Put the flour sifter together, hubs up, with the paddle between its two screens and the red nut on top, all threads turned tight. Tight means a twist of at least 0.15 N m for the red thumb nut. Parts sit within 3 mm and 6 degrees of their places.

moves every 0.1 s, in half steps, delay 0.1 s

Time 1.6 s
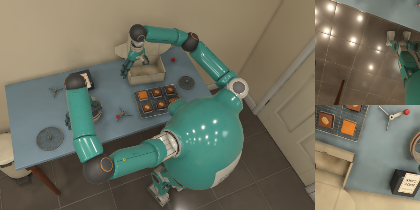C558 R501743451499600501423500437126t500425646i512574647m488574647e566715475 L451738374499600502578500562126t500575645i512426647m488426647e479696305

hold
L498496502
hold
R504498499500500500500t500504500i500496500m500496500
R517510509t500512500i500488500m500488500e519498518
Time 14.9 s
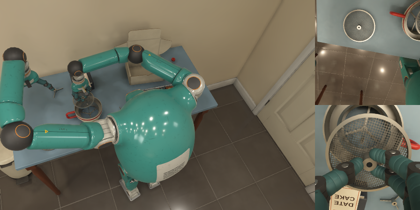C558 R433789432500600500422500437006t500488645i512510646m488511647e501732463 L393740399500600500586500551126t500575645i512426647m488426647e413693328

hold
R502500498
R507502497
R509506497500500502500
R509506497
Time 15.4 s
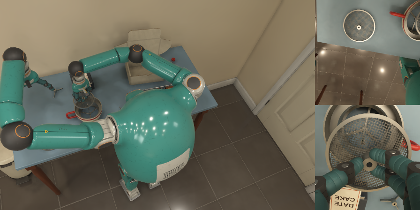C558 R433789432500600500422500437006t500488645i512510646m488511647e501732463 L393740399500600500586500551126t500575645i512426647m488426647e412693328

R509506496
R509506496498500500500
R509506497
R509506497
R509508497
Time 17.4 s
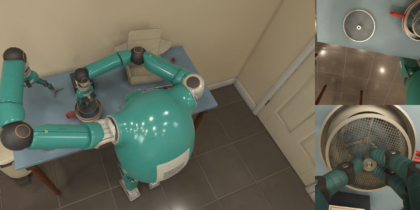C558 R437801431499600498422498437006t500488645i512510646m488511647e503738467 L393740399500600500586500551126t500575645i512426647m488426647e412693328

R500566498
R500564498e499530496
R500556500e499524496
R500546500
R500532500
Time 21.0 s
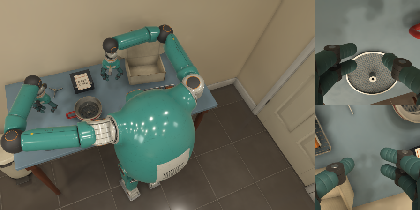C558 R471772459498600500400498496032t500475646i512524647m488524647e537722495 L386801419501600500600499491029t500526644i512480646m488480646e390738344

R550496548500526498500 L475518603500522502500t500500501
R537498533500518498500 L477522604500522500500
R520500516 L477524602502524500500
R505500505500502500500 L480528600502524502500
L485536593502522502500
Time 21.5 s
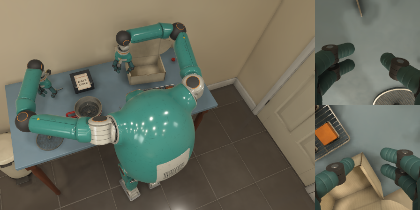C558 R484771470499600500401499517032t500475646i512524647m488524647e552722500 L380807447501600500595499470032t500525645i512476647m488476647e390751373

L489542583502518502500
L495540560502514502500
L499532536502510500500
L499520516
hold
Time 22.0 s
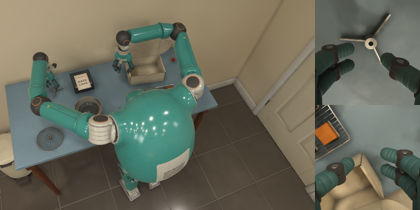C558 R484771470499600500401499517032t500475646i512524647m488524647e552722500 L378816465500600500590500456032t500525645i512476647m488476647e398756394

L500500500500502502500
hold
L500500500500500500500
L500502500t500498500i500503500m500503500
L506508499502502500500t500497499i500503499m500503499
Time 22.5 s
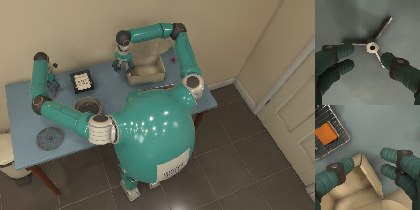C558 R484771470499600500401499517032t500475646i512524647m488524647e552722500 L378817467500600500589500454032t500525645i512476647m488476647e398756395

L515516497t500497500i500503500m500503500
L513524496500502500500t500496500i500505500m500505500
L506526499
L502524500t500496500i500504500m500504500
L500520500t500496500i500505500m500505500
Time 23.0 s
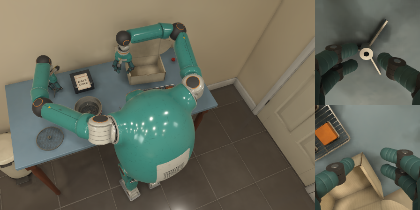C558 R484771470499600500401499517032t500475646i512524647m488524647e552722500 L380822466500600500588500453022t500520645i512481646m488481646e398759394

Lt500496500
L500504500t500496500i500505500m500505500
Lt500496500i500505500m500505500
Lt500496500i500505500m500505500
Lt500500501i500501500m500501500
Lt500496498i500504498m500503498
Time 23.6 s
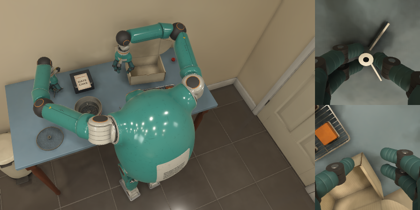C558 R484771470499600500401499517032t500475646i512524647m488524647e552722500 L380825466500600500588500453010t500515646i512487647m488488647e399760394

Lt500490496i500507497m500507497
Lt500487494i500509496m500509496
L500498500
L500484498t500488495i500510496m500509496
L503468496e491478492
L508450489
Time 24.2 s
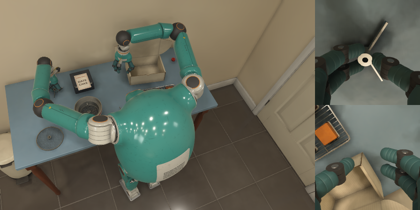C558 R484771470499600500401499517032t500475646i512524647m488524647e552722500 L380824466500600500588500453007t500513645i512489646m488489646e398760394

L518436479m500509497
L530420469500500498500
L542412461
L553414457
L561422454
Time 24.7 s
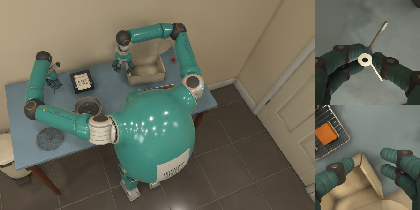C558 R484771470499600500401499517032t500475646i512524647m488524647e552722500 L386805460500600501588500453007t500513645i512489646m488489646e393751385

L572434450
L581444448
L585452448498498498500e492474468
L589460449
L593472448
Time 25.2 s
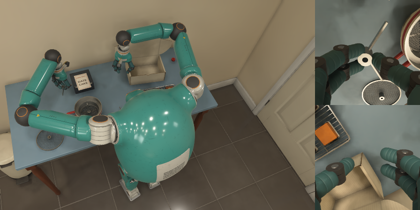C558 R484771470499600500401499517032t500475646i512524647m488524647e552722500 L406788446500600501588501453007t500513645i512489646m488489646e390744374

L595484446500498498500e497480483
L591504447e497476483
L580522450e499492492
L562528462e500508498
L539526475
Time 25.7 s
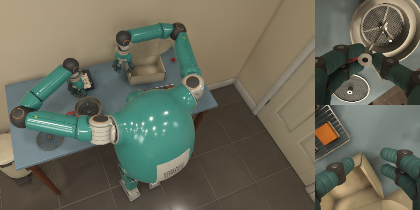C558 R484771470499600500401499517032t500475646i512524647m488524647e552722500 L430786431500600501589501454007t500513645i512489646m488489646e389739369

L518516489
L507506497
hold
hold
L500500502
L504504503
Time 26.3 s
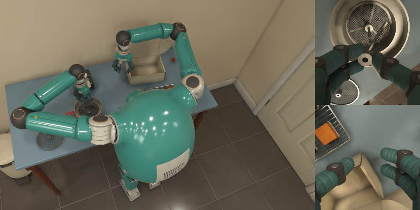C558 R484771470499600500401499517032t500475646i512524647m488524647e552722500 L435790428501600501589500454007t500513645i512489646m488489646e389741369

L506508503500500502500
L508508503499500504500
L508508503499500504500
L507508505499500504500
L506508503
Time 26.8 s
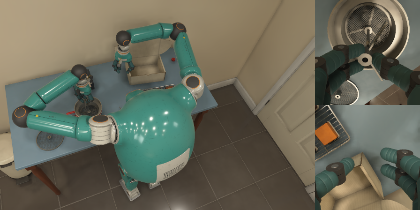C558 R484771470499600500401499517032t500475646i512524647m488524647e552722500 L437791429499600500589501454007t500513645i512489646m488489646e389743372

L504508503500500502500
L502508500
L502506500
L502508500
L500510500
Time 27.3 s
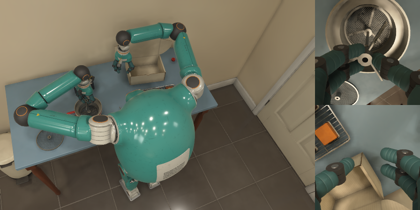C558 R484771470499600500401499517032t500475646i512524647m488524647e552722500 L438793429497600500589503454007t500513645i512489646m488489646e390744374

L500512500
L500512500
L500508500
L500504500
hold
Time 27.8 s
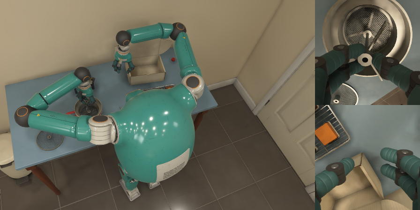C558 R484771470499600500401499517032t500475646i512524647m488524647e552722500 L438796429497600500589503454007t500513645i512489646m488489646e390746374

hold
hold
L500522500
L500546500
L500562500
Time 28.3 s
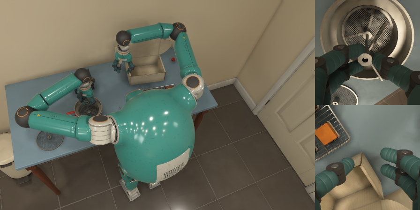C558 R484771470499600500401499517032t500475646i512524647m488524647e552722500 L438798429497600500589503454007t500513645i512489646m488489646e390747374

L498566500
L500562500
L500554498
L500538500
L500524500
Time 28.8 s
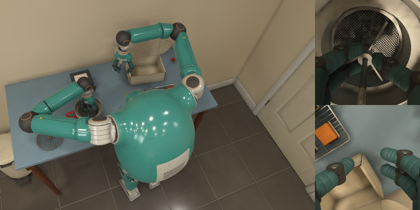C558 R484771470499600500401499517032t500475646i512524647m488524647e552722500 L438815429497600500589502454007t500513645i512489646m488489646e391756372

L500512500t500494497i500504498m500504498
L500506500t500503500i500496500m500496500
L500504500t500510501i500490501m500490501
Lt500511501i500489501m500489501
Lm500491500
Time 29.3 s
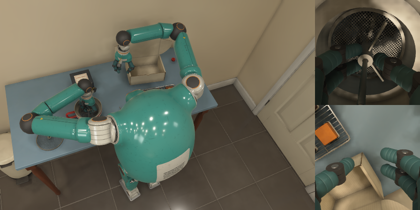C558 R484771470499600500401499517032t500475646i512524647m488524647e552722500 L438818429497600500589502454018t500518645i512483646m488483647e391758372

Lt500503500i500496500m500496500
L500496500m500499500
L500478500
L500456500
L500434500
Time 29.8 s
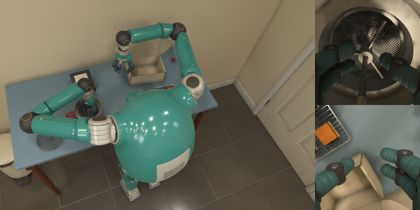C558 R484771470499600500401499517032t500475646i512524647m488524647e552722500 L438815429497600500589503454029t500524645i512477647m488477647e391757372

L500420500
L500418500
L500428500t500502500i500499500m500499500
L495448495
L486470485
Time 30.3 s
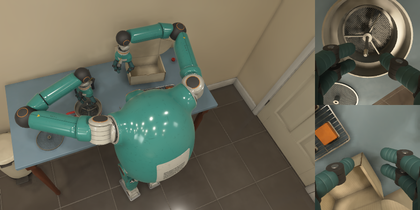C558 R484771470499600500401499517032t500475646i512524647m488524647e552722500 L438795429497600500589503454030t500524645i512477647m488477647e390747374

L468482466500500500500
L450488448
L433496435e501448384
L425506432500500498500
L420516435
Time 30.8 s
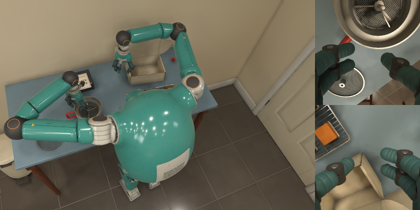C558 R484771470499600500401499517032t500475646i512524647m488524647e552722500 L425792417497600501589503454032t500525645i512476647m488477647e389737356

L420530437498500498500
L420540439
L424546439
L428552440500500500500
L431558441
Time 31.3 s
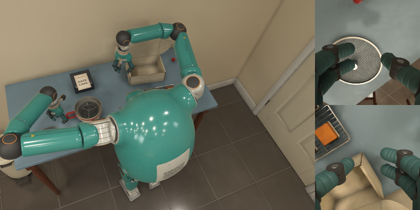C558 R484771470499600500401499517032t500475646i512524647m488524647e552722500 L404802400499600500589501454032t500525645i512476647m488477647e396722330

L437560444
L446560452500500500500
L460550464
L476536477
L490520490
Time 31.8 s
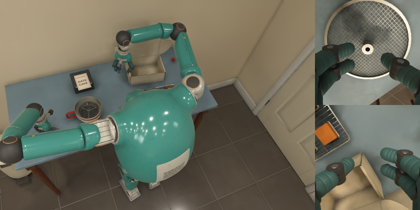C558 R484771470499600500401499517032t500475646i512524647m488524647e552722500 L390816388499600500589501454032t500525645i512476647m488477647e400718325

L497506495
hold
L500500500
L502502500t500497500i500502500m500502500
L506508503500500498500t500497499i500503499m500503499
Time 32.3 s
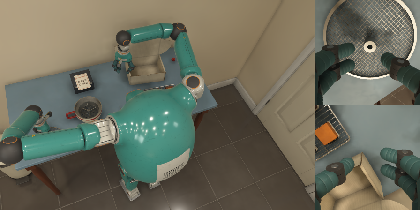C558 R484771470499600500401499517032t500475646i512524647m488524647e552722500 L389818387499600500589501454032t500525645i512476647m488477647e400718325

L509516504t500497500i500504500m500504500
L508522503t500496500i500505500m500505500
L506522501m500505500
L502520500t500496500i500505500m500505500
L500518500t500496500i500505500m500505500
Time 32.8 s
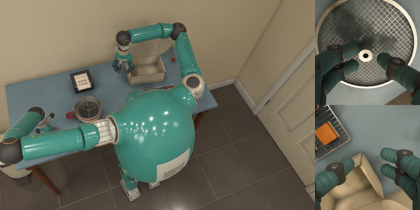C558 R484771470499600500401499517032t500475646i512524647m488524647e552722499 L391823387500600500589500454021t500520645i512482647m488482647e398722326

L500512500498500500500t500496500i500505500m500505500
Lt500496500i500505500m500505500
L500500500500500500500t500496500i500505500m500505500
Lt500498500i500505500m500505500
L500500500i500502499m500502499
Lt500493497i500505497m500505497
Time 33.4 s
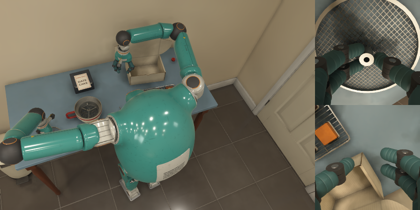C558 R484771470499600500401499517032t500475646i512524647m488524647e552722499 L391825387500600500589500454010t500516646i512488647m488488647e397724326

Lt500488495i500508496m500508496
Lt500487494i500509496m500510496
L500498500
L500486500
L502470500
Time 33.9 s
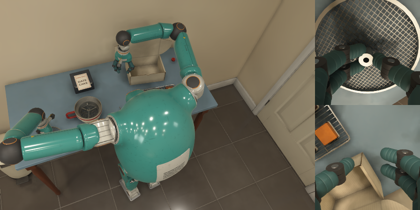C558 R484771470499600500401499517032t500475646i512524647m488524647e552722499 L391825387500600500589500454007t500513645i512490646m488490646e397724326

L509454506t500489496m500510496
L521442510
L532426516
L540412526
L550412536
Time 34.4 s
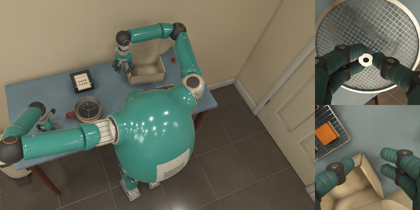C558 R484771470499600500401499517032t500475646i512524647m488524647e552722499 L395811389500600500589500454006t500513645i512490646m488490646e401716325

L557416543
L562424550
L565434557
L567446565e454560563
L571458570
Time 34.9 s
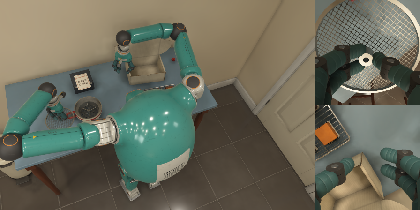C558 R484771470499600500401499517032t500475646i512524647m488524647e552722499 L410789401500600500589500454006t500513645i512490646m488490646e398718329

L574472576500498500500
L574490576
L566512571
L558530561
L543538544
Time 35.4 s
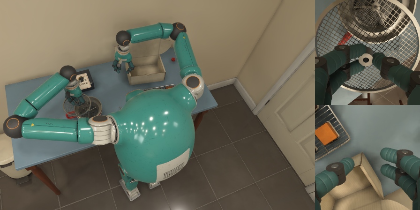C558 R484771470499600500401499517032t500475646i512524647m488524647e552722500 L429784421500600500589500455006t500513645i512490646m488490646e389736359

L526534527
L512520512
hold
hold
hold
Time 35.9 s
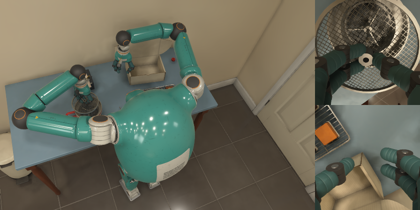C558 R484771470499600500401499517032t500475646i512524647m488524647e552722500 L436791427500600500589500455006t500513645i512490646m488490646e389743370

L502502502
L503504505502500500500
L505506505502500502500
L505508505
L505506505
L503506505502500502500
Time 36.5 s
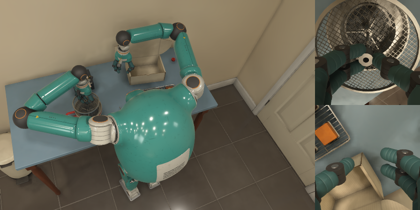C558 R484771470499600500401499517032t500475646i512524647m488524647e552722500 L437792428499600501589501455006t500513645i512490646m488490646e390744372

L502506502
L502506502
L502506500
L500508500
L500510500
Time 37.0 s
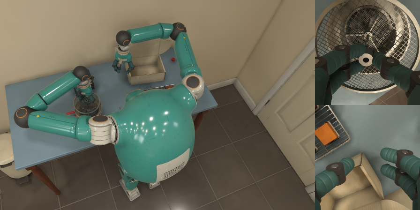C558 R484771470499600500401499517032t500475646i512524647m488524647e552722500 L437794429498600501589502455006t500513645i512490646m488490646e390745373

L500512500
L500512500
L500508500t500489495i500507498
hold
hold
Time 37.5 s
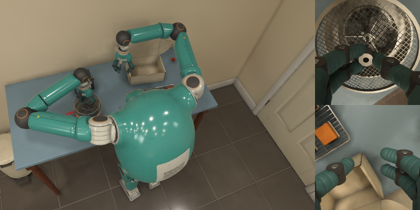C558 R484771470499600500401499517032t500475646i512524647m488524647e552722500 L437796429498600501589502455006t500513645i512490646m488490646e390747372

L500504500
L500518500
L500534500
L500548500
L500554500
